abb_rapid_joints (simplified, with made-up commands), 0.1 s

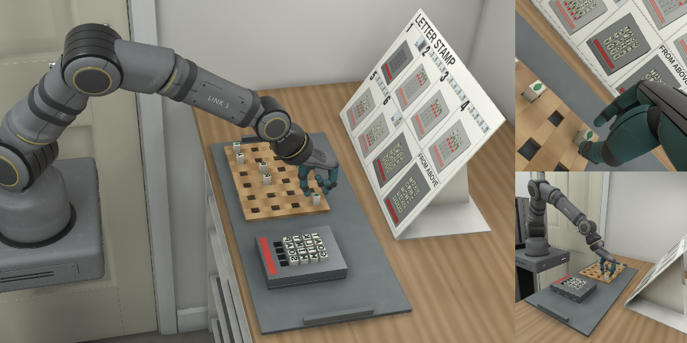R joints 31 31 28 97 -23 20 8, 589 -50 49, 0 0 -100, 100 0 0, 13, tips 13 21 105, 12 57 105, 6 37 62. Torso joints 533. Base. Camera 231 -1017 913, 19 76 -63, 98 -22 3
MoveAbsJ [31.2,31.3,28.5,96.6,-23.2,19.6,8.5], v10, fine, tool0;
g_MoveTo 12.9;
Set_thumb [12.8,21.4,104.6];
Set_index [12.4,56.9,105.3];
Set_middle [5.7,37.0,61.7];
Set_torso [532.8];
Set_base [0.0,0.0,0.0];

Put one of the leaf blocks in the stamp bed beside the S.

MoveAbsJ [30.5,32.2,27.5,96.6,-23.8,18.6,8.9], v50, fine, tool0;
g_MoveTo 6.9;
Set_thumb [12.8,25.8,104.6];
Set_index [13.4,52.0,105.3];
Set_middle [5.7,36.8,61.1];
Set_base [0.2,0.0,0.0];
